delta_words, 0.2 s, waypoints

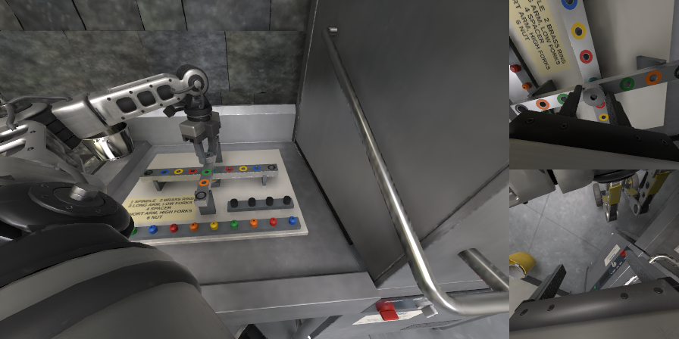R 324 121 -137, 0 100 0, -77 0 64, 110. L -143 289 438, 1 100 0, 41 -1 91, 44. Base. Head 40 38. Camera 418, 0 62 79, 100 0 0

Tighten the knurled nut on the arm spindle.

L right 0 ccw 4 close 13 B500500500 E499500
